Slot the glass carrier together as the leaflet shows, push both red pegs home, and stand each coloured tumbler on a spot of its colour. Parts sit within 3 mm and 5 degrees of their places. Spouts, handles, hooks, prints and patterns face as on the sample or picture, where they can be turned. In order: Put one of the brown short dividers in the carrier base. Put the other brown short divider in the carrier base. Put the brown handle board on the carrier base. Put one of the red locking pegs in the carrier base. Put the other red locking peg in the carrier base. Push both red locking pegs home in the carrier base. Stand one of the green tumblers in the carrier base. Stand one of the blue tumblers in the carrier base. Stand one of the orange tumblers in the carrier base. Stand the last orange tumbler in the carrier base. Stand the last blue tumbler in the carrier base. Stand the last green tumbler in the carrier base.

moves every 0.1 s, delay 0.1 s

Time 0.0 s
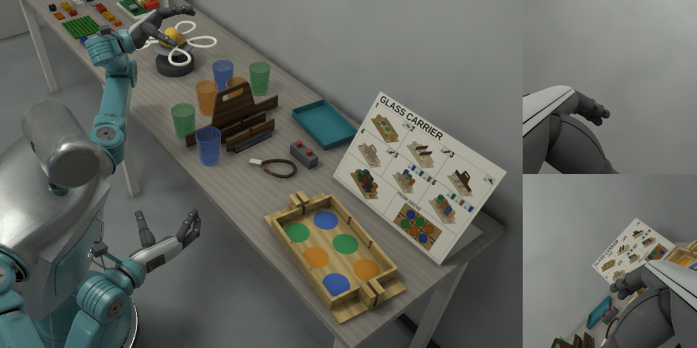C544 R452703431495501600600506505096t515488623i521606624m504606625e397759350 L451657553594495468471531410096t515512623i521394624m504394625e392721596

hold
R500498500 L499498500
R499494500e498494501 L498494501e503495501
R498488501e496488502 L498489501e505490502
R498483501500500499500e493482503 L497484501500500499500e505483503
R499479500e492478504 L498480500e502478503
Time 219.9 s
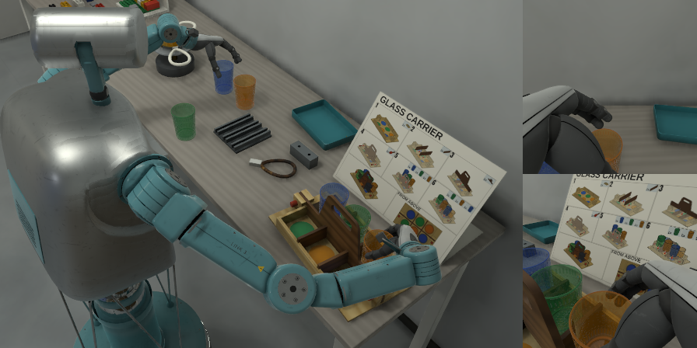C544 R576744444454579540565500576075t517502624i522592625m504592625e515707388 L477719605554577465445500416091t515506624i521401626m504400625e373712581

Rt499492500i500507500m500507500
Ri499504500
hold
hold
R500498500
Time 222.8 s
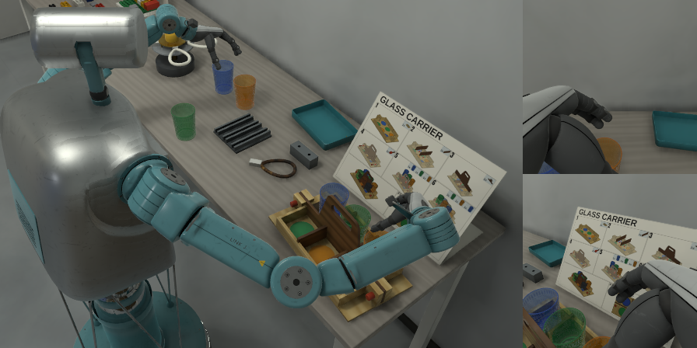C544 R576716444454579540565500576090t516494624i521599625m504599625e518696385 L477712605554577465445500416091t515506624i521401626m504400625e374709582

B500510500
B500520500
B500531501
B500541501
B500550501
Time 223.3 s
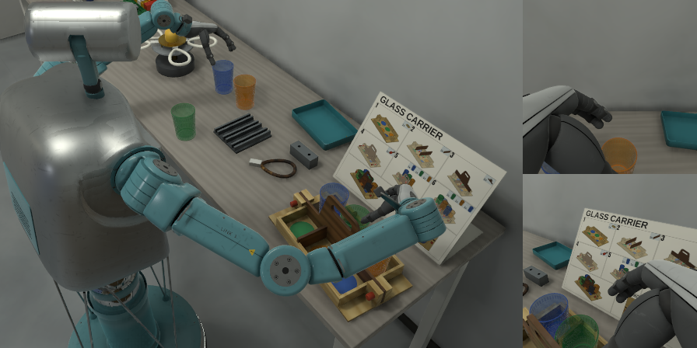C544 R568716455453579540565500576090t516494624i521599625m504599625e510696395 L469712615554577465446500416091t515506624i521401626m504400625e366709593

B500556501
B500561502
B500564502
B500566501
B500566501
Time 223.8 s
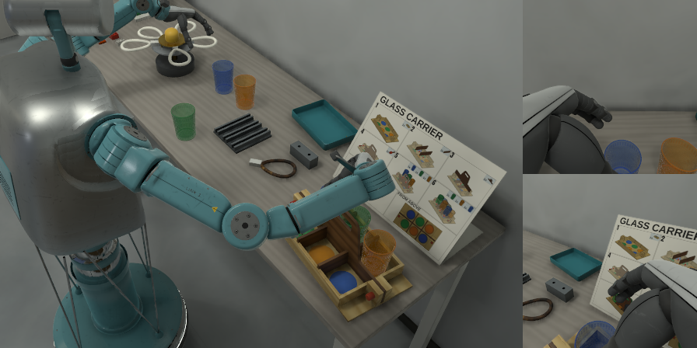C544 R548716483453579540565500576090t516494624i521599625m504599625e490696423 L447712643554577466446500416091t515506624i521401626m504400625e345709619

B500564502
B501559502
B501554501
B500547501
B500539501
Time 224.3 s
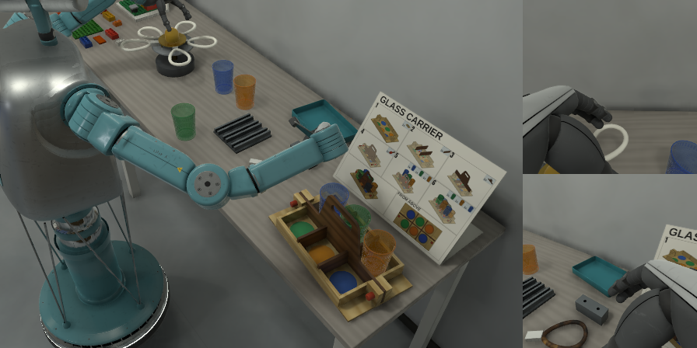C544 R529716509453579539564500577090t516494624i521599625m504599625e472696449 L427712669554577466447500415091t515506624i521401626m504400625e325709645

B500529501
B500519500
B500508500
hold
hold
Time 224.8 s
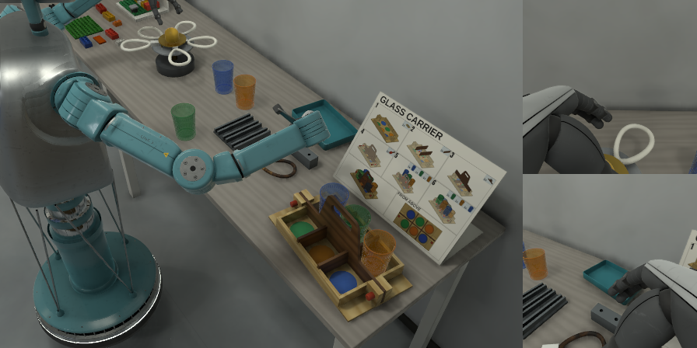C544 R523716517453579539564500577090t516494624i521599625m504599625e466696456 L421712676554577466447500415091t515506624i521401626m504400625e320709652

hold
hold
hold
hold
R496502513500505500500t500499500i500501500m500501500
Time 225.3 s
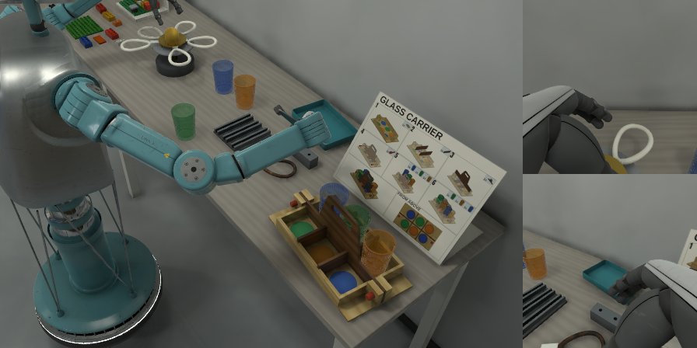C544 R523716516453579539564500577090t516494624i521599625m504599625e466696456 L422712676554577466447500415091t515506624i521401626m504400625e320709652

R491504527500510500500t500497500i500504500m500504500
R487506539500514500500
R486507545500517500500m500502500
R485507549500518500500
R484507549500518499500
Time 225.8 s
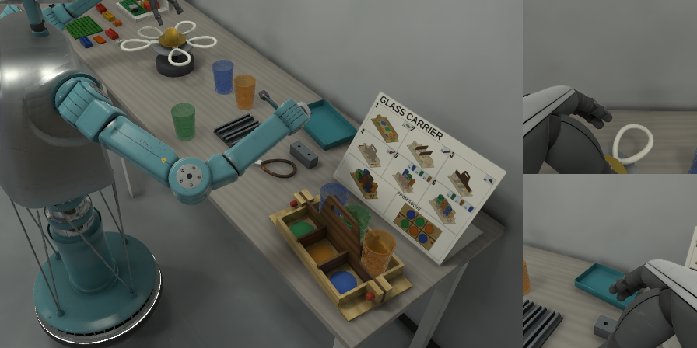C544 R518719537464579549581501558096t516491624i521603625m504603625e463700453 L422712676554577466447500415091t515506624i521401626m504400625e320709652

R483507549500519499500
R484506549501519500500
R484506550501518500500
R484507550501518500500
R485506550501519500500
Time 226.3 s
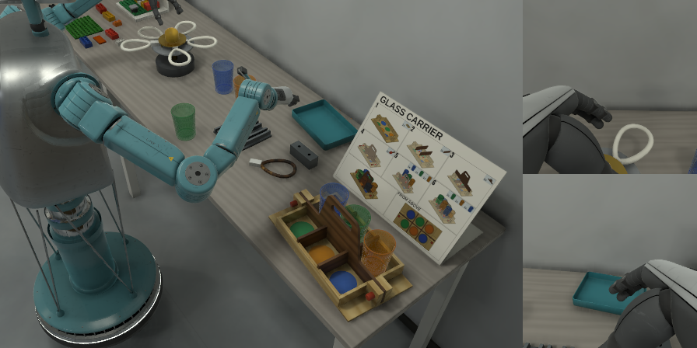C544 R510723563481579558595500530096t516491624i521603625m504603625e465707465 L422712676554577466447500415091t515506624i521401626m504400625e320709652

R485506549500519499500
R485506549500519499500
R485506550500519499500
R485506550500519500500
R484506550500518500500e489505563
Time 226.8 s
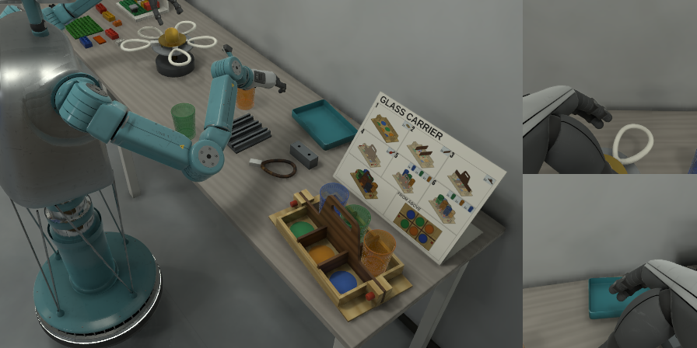C544 R503726590502579561600501496096t516491624i521603625m504603625e464717495 L422712676554577466447500415091t515506624i521401626m504400625e320709652

R484506550500518499500e485500563
R484506550500518499500e481496563
R484508549501518499500e476492562
R485510545500517499500
R489516530500511499500
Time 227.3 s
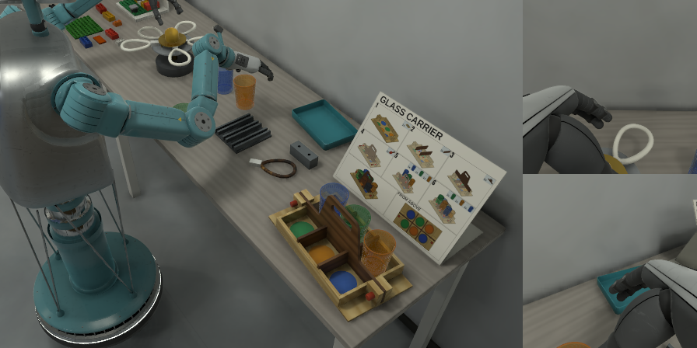C544 R496730616521579558594500465096t516491624i521603625m504603625e454714527 L422712676554577466447500415091t515506624i521401626m504400625e320709652

R495521513
R500516502
hold
hold
hold
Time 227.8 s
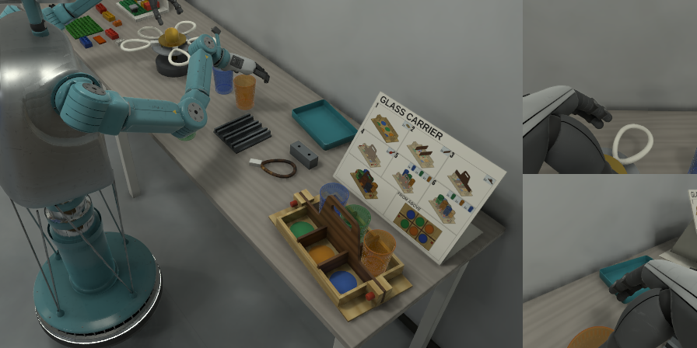C544 R495736619524579557592500461096t516491624i521603625m504603625e451715531 L422712676554577466447500415091t515506624i521401626m504400625e320709652

hold
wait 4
R492496497
R484493495
R482498495
R486505497
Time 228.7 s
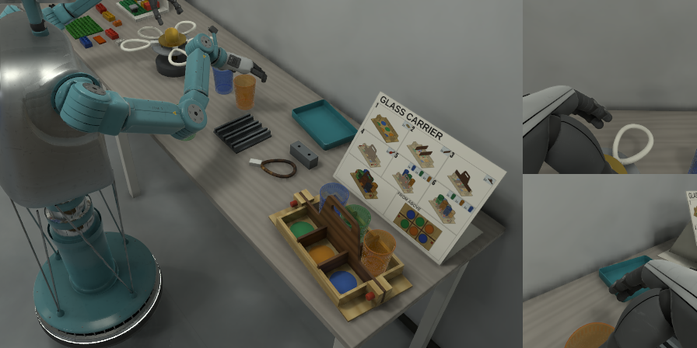C544 R490734618524579557592500462096t516491624i521603625m504603625e450717530 L422712676554577466447500415091t515506624i521401626m504400625e320709652

R492506498
hold
hold
hold
R501511504
R502521507
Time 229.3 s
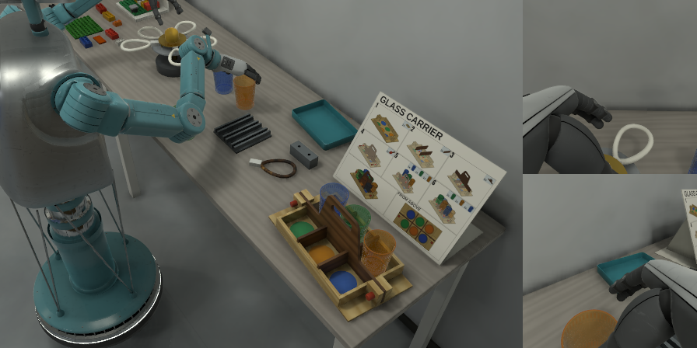C544 R488736617524579557592500461096t516491624i521603625m504603625e449718529 L422712676554577466447500415091t515506624i521401626m504400625e320709652

R502525508e496502503
R502520507
R502512504
hold
hold
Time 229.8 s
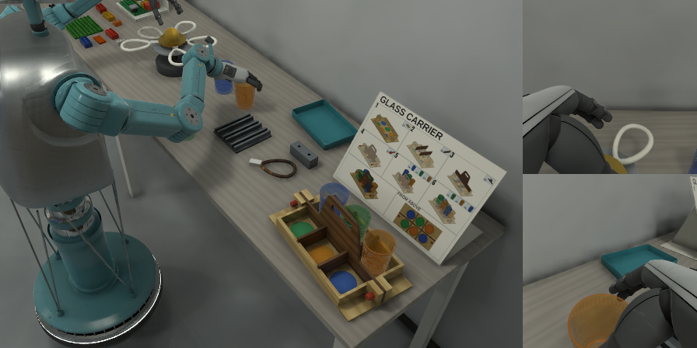C544 R489746620524579557592500461096t516491624i521603625m504603625e447719531 L422712676554577466447500415091t515506624i521401626m504400625e320709652

hold
Rt500506500i500494500m500494500
Rt500512500i500488500m500489500
Rt499512500i500488500m500488500
Rt499502500i501500500m500499500
Rt500507500i500496500m500496500
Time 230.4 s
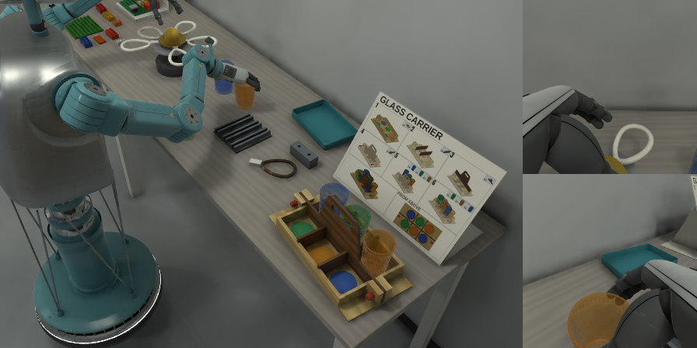C544 R489746620524579557592500461074t515502624i521591625m504592625e447719531 L422712676554577466447500415091t515506624i521401626m504400625e320709652

Rt501514500i500491500m500495500
Rt501518500i500488500m500492500
Rm500495500
Ri500489500m500494499
Rt500514499i499490500
Rm500495500
Rt500513500i500491500
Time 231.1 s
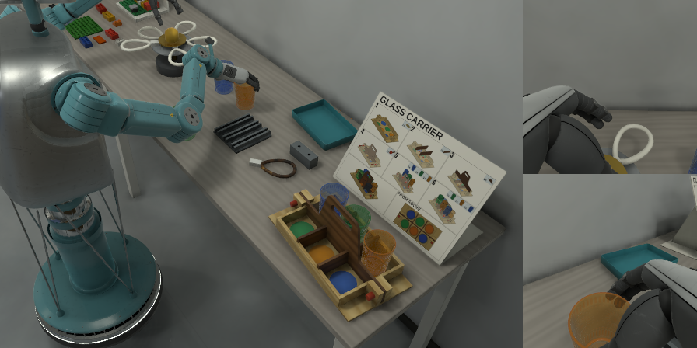C544 R489746620524579557592500461070t515505624i521590625m504590625e447719531 L422712676554577466447500415091t515506624i521401626m504400625e320709652

Rt501512500i500492500m500496500
R500497500t501508501i500494501m500497500
R500484499i500495501m500498500
R501471495500501500500t501507500i500496500
R507471479500502500500t501512500i500493500m500497500
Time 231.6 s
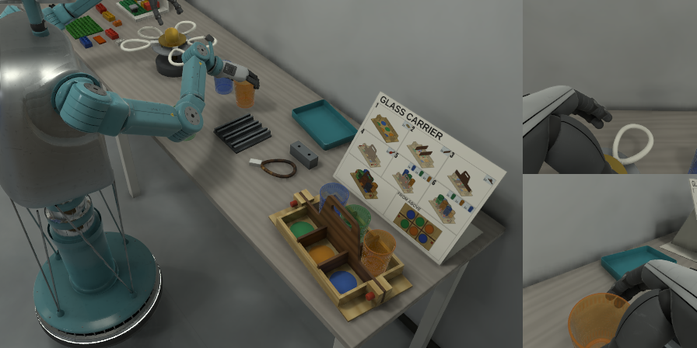C544 R489740619524579557592500461071t515504625i521590626m504590625e448718531 L422712676554577466447500415091t515506624i521401626m504400625e320709652

R513479461500502500500t501517499i500490500m500495499
R517488449500502500500e521509459
R518492446500503500500t501515499e520508455
R518494445500503500500t501513500i500491500e516507454
R517495445500503500500t501511500i500492500m500496500e513506454
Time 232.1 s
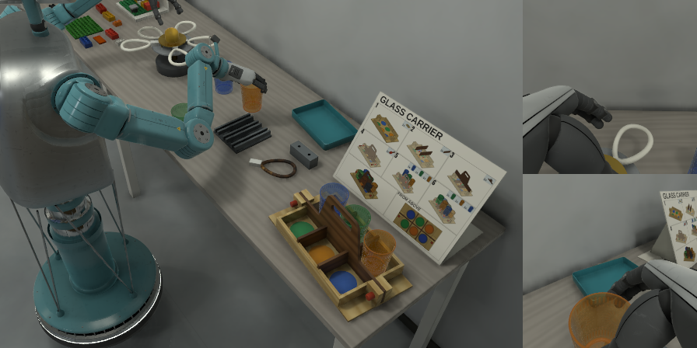C544 R497733595527579556590500457070t514505624i521590625m504590625e457722511 L422712676554577466447500415091t515506624i521401626m504400625e320709652

R517495445500503500500t501509500i500494500m500497500e511503453
R517495445499503501500t501508500i500495500e509501453
R517494445499503501500t501507500m500498500e506498453
R516494445500503500500i500496500e504496451
R516494445500504500500t502506500e502493450
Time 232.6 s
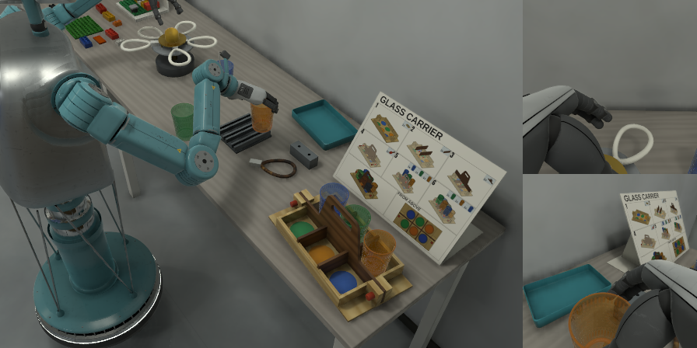C544 R505730565529579554588500452071t514504624i521590625m504590625e461722485 L422712676555577466447500415091t515506624i521401626m504400625e320709652

R516494445500504500500e500489450
R516494445500503500500t501505501i500497501e497486449
R515494445500503500500e494482447
R514494444499503500500m500499500e492477447
R513494443499503500500t501509500i500494500m500497500e489471446
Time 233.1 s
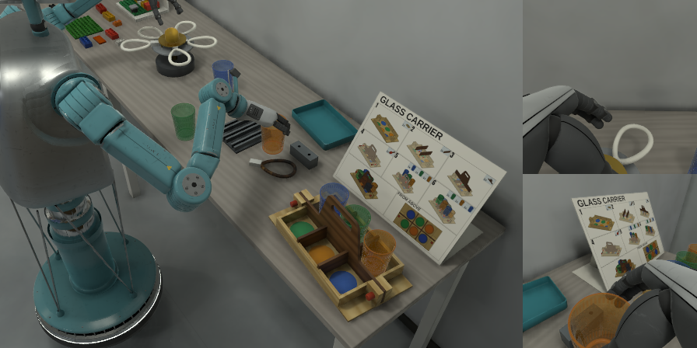C544 R513727536533579553585500447072t515504625i521590626m504590625e458714457 L422712676555577466447500415091t515506624i521401626m504400625e320709652

R512495443499504500500t501514500i500491500m500496500e486463446
R510494445500504500500t501518500i499489500m500494500e484451448
R508495456e487445458
R505496469t502516499e490457474
R504497477499501500500e487488483
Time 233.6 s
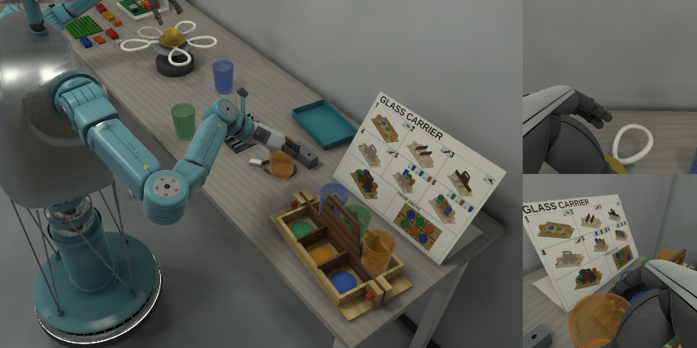C544 R518725511535579551583500444070t515505625i520590626m504590626e451691434 L422712676554577466447500415091t515506624i521401626m504400625e320709652

R504497477499502500500e482518489
R506496467500503500500e474532490
R508495455500503500500t501513500i500491500m501496499
R511494446500503500500t500511500i500493500
R515494443500504500500t500509500i500494500m500497499
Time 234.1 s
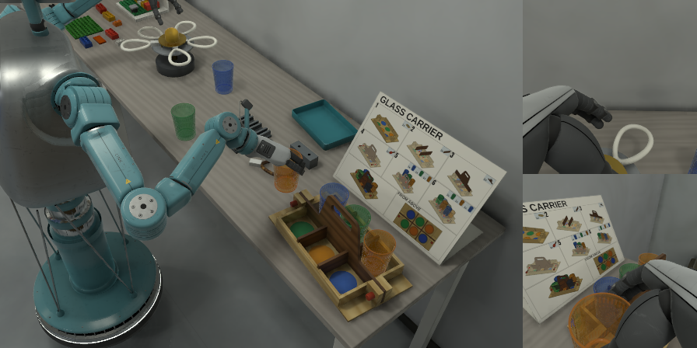C544 R521723492536579550580500441071t515504624i521590625m504590625e437704429 L422712676554577466447500415091t515506624i521401626m504400625e320709652

R519494445500504500500t500508500e481510494
R523493448499503500500i500495500m500497500e490502495
R527493450499503499500t501507500m500498500e498496497
R532493453500504499500i500496500e505493499
R533497457e510489500
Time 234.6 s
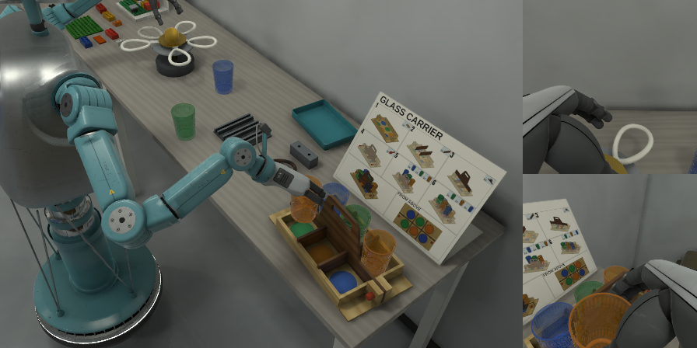C544 R534720464539579547577500436071t514504624i521590625m504590625e432705427 L422712676554577466447500415091t515506624i521401626m504400625e320709652

R532504461500503500500t501506500
R524513470
R512522485t501505501i500496501
R504521497
R500511501i500497500
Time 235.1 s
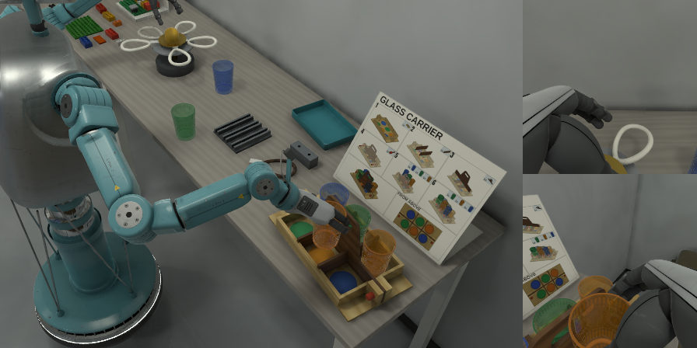C544 R544728451540579546575500434072t514503624i521590626m504590625e436703428 L422712676554577466447500415091t515506624i521401626m504400625e320709652

Rt502510500i500495500
Rt502515500i500491500m501496500
Rt502518499i500489500m501494499
R500501500t501516500m500494500
R499508502t501514500i500490500m500495500
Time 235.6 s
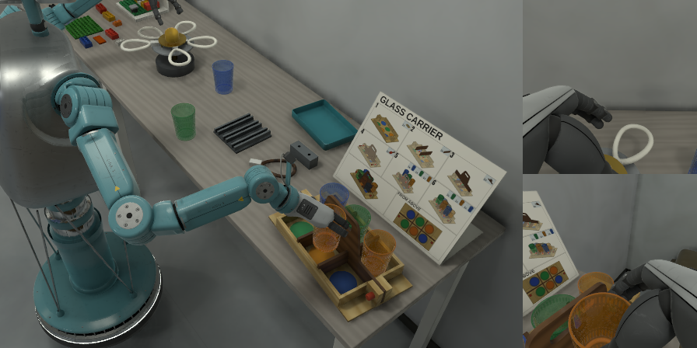C544 R544728451541579546575500434070t515505625i521590625m504590625e435704428 L422712676554577466447500415091t515506624i521401626m504400625e320709652

R497515504t501512500i500492500
R497521503t501511500m500496500
R499523501i500493501
R499524500t501510500m500497500e498505501
R500521500
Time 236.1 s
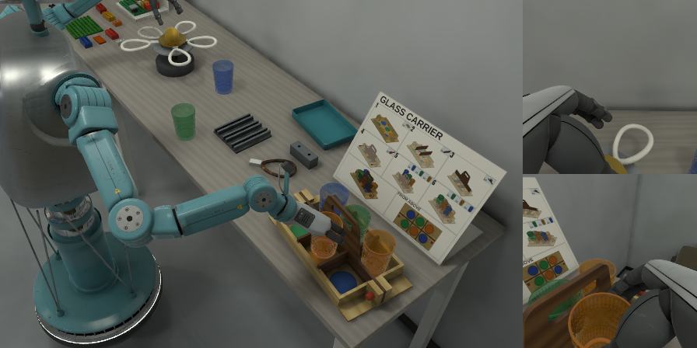C544 R543739452540579546575500434071t515504624i521590626m504590625e434708429 L422712676554577466447500415091t515506624i521401626m504400625e320709652

R500516500t501512500i500492500m500496500
R500510500t501514500i500491500m500495500
Rt501515500i500490500
Ri500491500
Rt501514500
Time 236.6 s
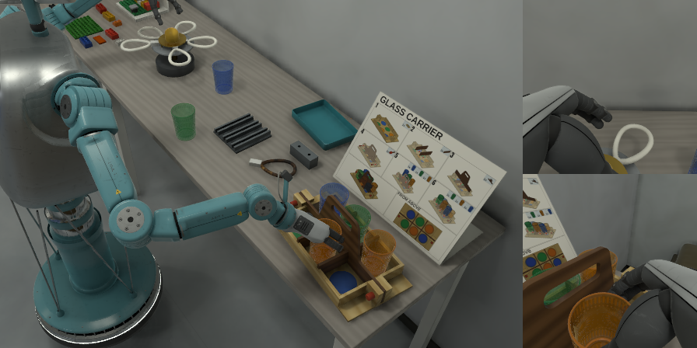C544 R543744452541579546575500434071t515504624i522590625m504590625e434709429 L422712676554577466447500415091t515506624i521401626m504400625e320709652

Rt501513500i500492500
Rt501512500m500496499
R500503500t500506500i500496500m500498500
Rt499500500i499500500m500500501
Rt500499500i500501500m500501500
Rt500499500i500502500m500502500
Rt500498500i500502500m500502500
Rt500497500i500503500m500503500
Rt500492500i500507500m500508500
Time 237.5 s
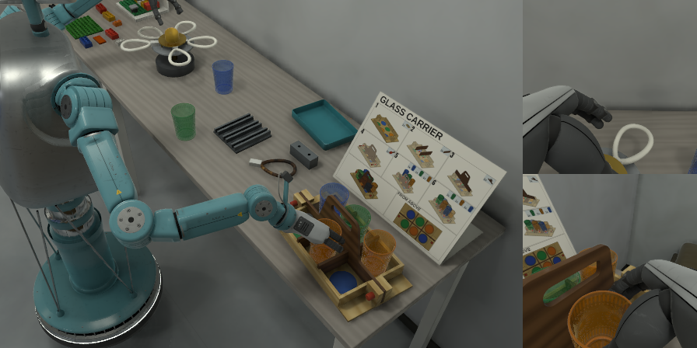C544 R543744452541579546575500434077t515501624i521593625m504592626e434709430 L422712676554577466447500415091t515506624i521401626m504400625e320709652

hold
hold
hold
R500499500
R500497500
R500495500
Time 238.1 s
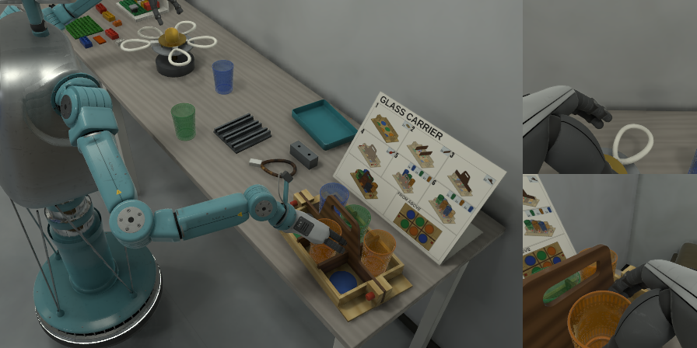C544 R543744452541579546575500434090t515494624i521599625m504599626e434709429 L422712676554577466447500415091t515506624i521401626m504400625e320709652

R500493500
R500493500
hold
hold
hold
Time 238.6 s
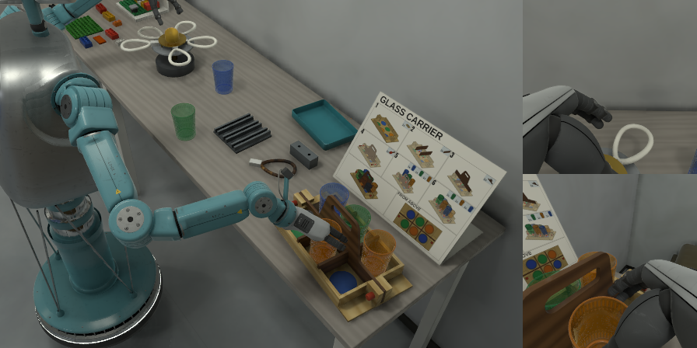C544 R543741452541579546575500434090t515494624i521599625m504599626e434708429 L422712676554577466447500415091t515506624i521401626m504400625e320709652

R500485501t500497500i500504500m500504500
R497471503
R487472516500497500500
R476482530500494500500e489501495
R470491539500492500500e486505496
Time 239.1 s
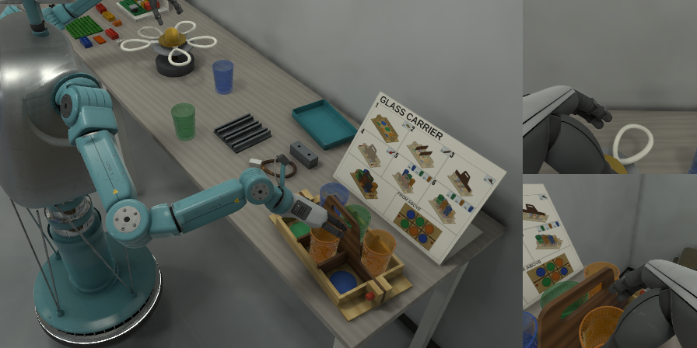C544 R538731459539579548577500437096t515491624i522603625m504603626e432707428 L422712676554577466447500415091t515506624i521401626m504400625e320709652

R467497543500491500500e486507497
R468500546500491500500e490507499
R470500547500491500500e496505501
R474500549501490501500e503501502
R477500551501490501500e510497503
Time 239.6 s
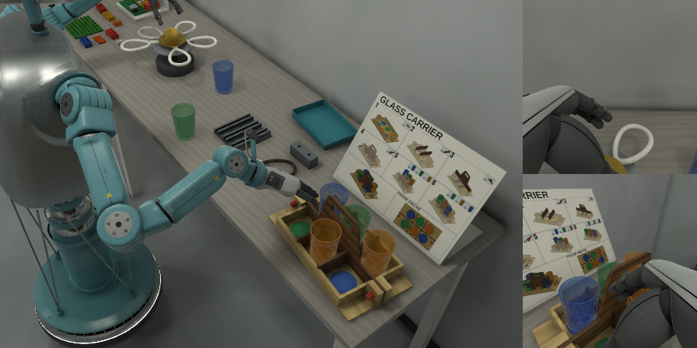C544 R522731484531579553587500450096t515491624i522603625m504603626e428710428 L422712676554577466447500415091t515506624i521401626m504400625e320709652

R481499553500490500500
R484499554500491500500
R487499555500491500500
R489500555500490500500
R489500554501491500500
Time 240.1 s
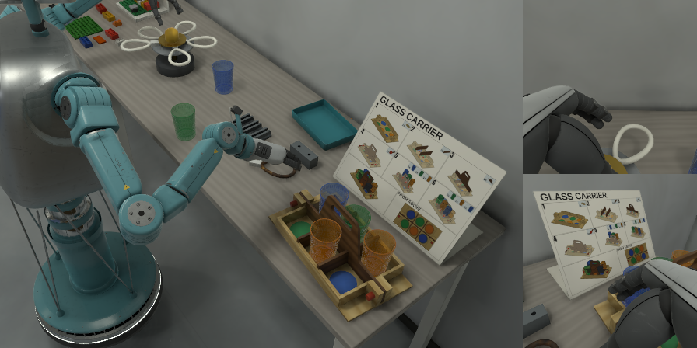C544 R514730513522579557594500465096t515491624i522603625m504603626e441705432 L422712676554577466447500415091t515506624i521401626m504400625e320709652

R489500554501491500500
R489499554500491500500
R489499555500491501500
R487500556501490501500
R486500556501490500500
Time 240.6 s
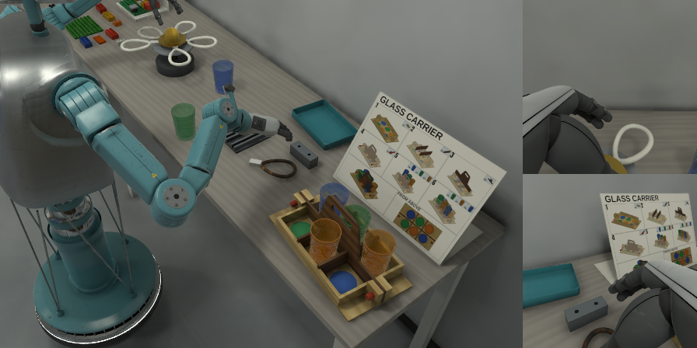C544 R508730541511579560598501481096t515491624i522603625m504603626e454713450 L422712676554577466447500415091t515506624i521401626m504400625e320709652

R485499555500491499500
R485499555500491500500e511516547
R484499555500491500500e509511546
R483499554500491500500e506509546
R482500553500491500500e504508546
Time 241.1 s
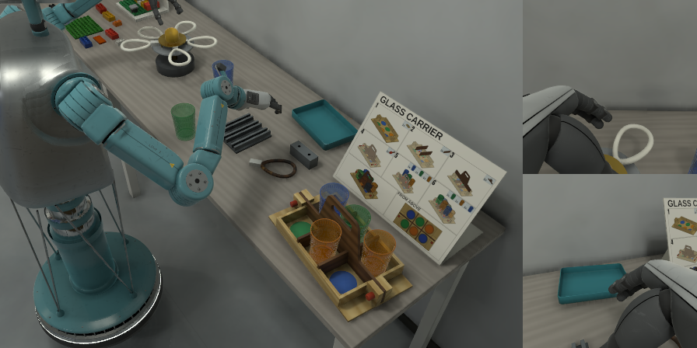C544 R499730571502579561600500497096t515491624i522603625m504603626e460721476 L422712676554577466447500415091t515506624i521401626m504400625e320709652

R483500554501491500500e502505545
R483499554501491500500
R483499553501491500500
R482500553500491500500
R482500554500491500500
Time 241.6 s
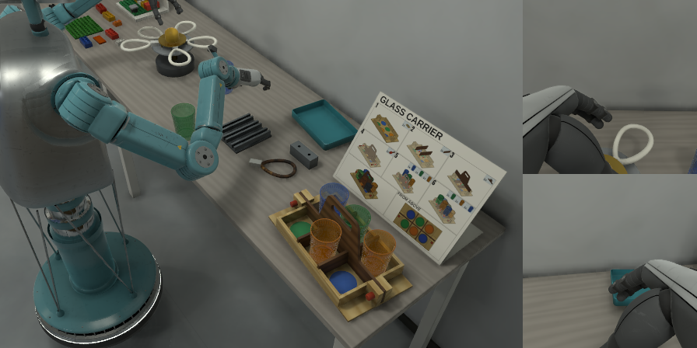C544 R490730599491579561599500514096t515491624i522603625m504603626e460722500 L422712676554577466447500415091t515506624i521401626m504400625e320709652

R482499554500491500500e495491543
R482499553501491500500e494488542
R482499553501492500500e491487542
R481500553500492500500e488485542
R481501552500491500500
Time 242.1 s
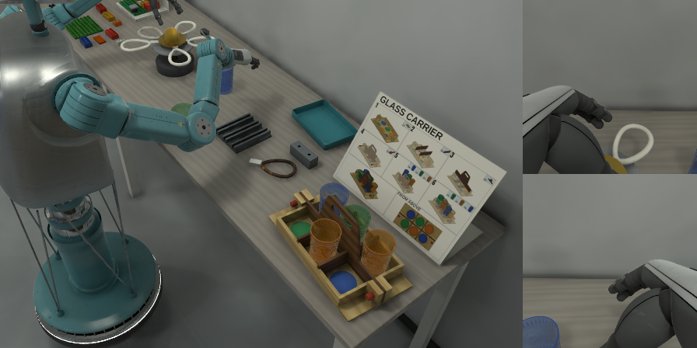C544 R480730628482579558596501529096t515491624i522603625m504603626e456715523 L422712676554577466447500415091t515506624i521401626m504400625e320709652

R483503549501492500500
R489512533501495500500
R495520516
R499516504500499500500
hold
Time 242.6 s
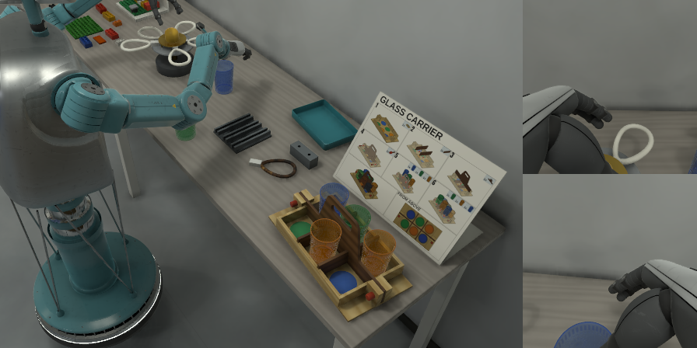C544 R475736642477579557593500538096t515491624i522603625m504603626e450712535 L422712676554577466447500415091t515506624i521401626m504400625e320709652

hold
hold
R492504497
R484508496
R486514499
R493517504
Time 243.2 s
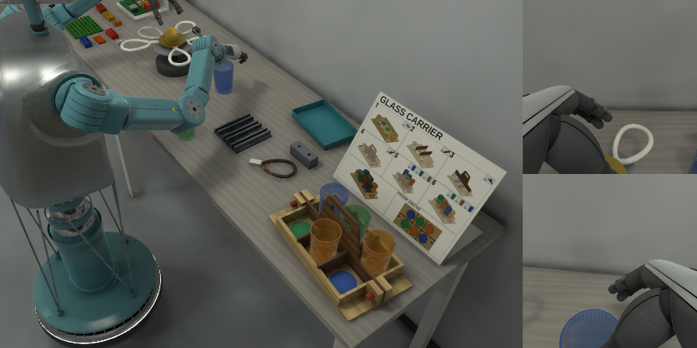C544 R471739642477579557593500538096t515491624i522603625m504603626e448715533 L422712676554577466447500415091t515506624i521401626m504400625e320709652

R496520506
R498518505e498499502
R499511503e501498500
Re501498500
hold
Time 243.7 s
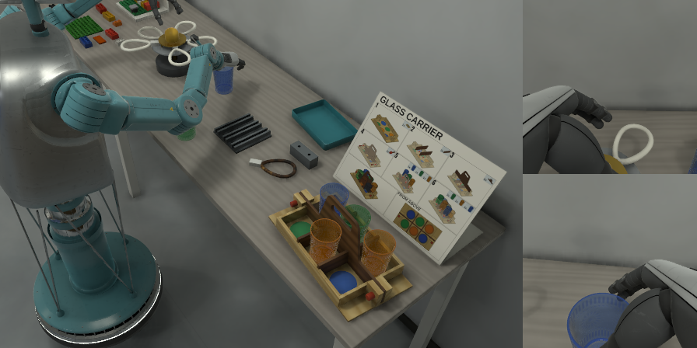C544 R470746644476579557593501538096t515491624i522603625m504603626e447715535 L422712676554577466447500415091t515506624i521401626m504400625e320709652

hold
hold
Rt500507500i500496500m500495499
Rt500512500i500490500m500489499
Rt500512500i500488500m500488500
Rt500501500i500499500m500499500
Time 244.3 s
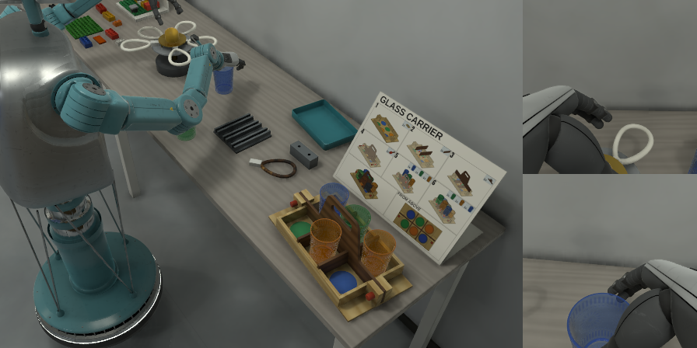C544 R470746644476579557593501538080t515500624i521595626m504595625e447715535 L422712676554577466447500415091t515506624i521401626m504400625e320709652

Rt500504501i500499501m500499501
Rt500513500i499493500m500495500
Rt501519500i499487500m500491500
hold
Rt501515499i500489500
